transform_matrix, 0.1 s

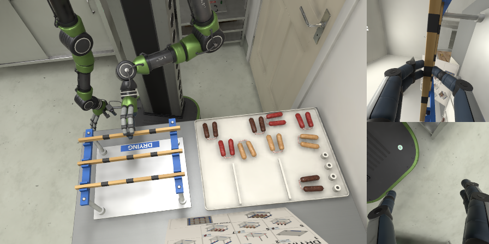R 146 -272 482, 14 -10 -99, 81 -57 17, 126, tips 0 -75 146, 12 74 147, -12 74 147. L 445 77 985, 96 26 5, 5 1 -100, 11, tips 0 14 145, 12 -14 146, -12 -14 146. Base. Camera 845 383 1820, -48 -13 -87, -16 98 -6
right matrix: 0.575 0.806 0.140 0.146 0.818 -0.567 -0.096 -0.272 0.002 0.170 -0.986 0.482; gripper: 0.126; thumb: 0.000 -0.075 0.146; index: 0.012 0.074 0.147; middle: -0.012 0.074 0.147
left matrix: 0.262 0.054 0.964 0.445 -0.965 0.010 0.262 0.077 0.005 -0.999 0.054 0.985; gripper: 0.011; thumb: 0.000 0.014 0.145; index: 0.012 -0.014 0.146; middle: -0.012 -0.014 0.146
base: 0.000 0.000 0.000

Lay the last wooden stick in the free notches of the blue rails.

right matrix: 0.575 0.806 0.140 0.146 0.818 -0.567 -0.096 -0.272 0.002 0.169 -0.986 0.482
left matrix: 0.262 0.052 0.964 0.444 -0.965 0.010 0.262 0.077 0.004 -0.999 0.053 0.978; gripper: 0.000; thumb: 0.000 0.003 0.140; index: 0.012 -0.004 0.143; middle: -0.012 -0.005 0.143
